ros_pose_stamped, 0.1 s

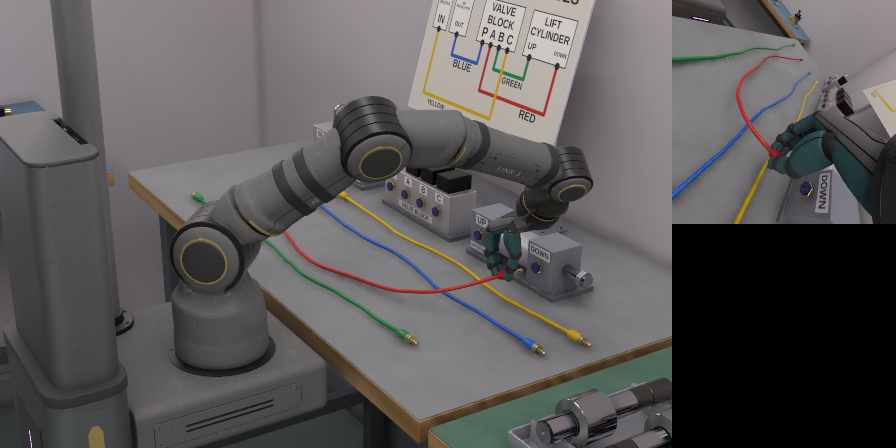R 508 -58 917, 0 0 -100, -4 100 0, 7, tips 13 28 105, 21 47 105, 6 48 106. Base. Camera -458 -1236 1617, 46 80 -38, 87 -50 -1
pose: {position: {x: 0.5081, y: -0.0577, z: 0.9165}, orientation: {x: -0.020, y: 1.000, z: -0.001, w: 0.001}}
gripper: {position: 0.0070}
thumb: {thumb_x: 0.0130, thumb_y: 0.0278, thumb_z: 0.1048}
index: {index_x: 0.0209, index_y: 0.0470, index_z: 0.1053}
middle: {middle_x: 0.0065, middle_y: 0.0479, middle_z: 0.1057}
base: {forward: 0.0000, left: 0.0000, turn_left: 0.000}

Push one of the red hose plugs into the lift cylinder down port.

pose: {position: {x: 0.5136, y: -0.0570, z: 0.9165}, orientation: {x: -0.019, y: 1.000, z: -0.001, w: 0.002}}
gripper: {position: 0.0000}
thumb: {thumb_x: 0.0155, thumb_y: 0.0534, thumb_z: 0.0941}
index: {index_x: 0.0180, index_y: 0.0362, index_z: 0.1008}
middle: {middle_x: 0.0044, middle_y: 0.0359, middle_z: 0.0995}
base: {forward: 0.0002, left: 0.0000, turn_left: 0.000}
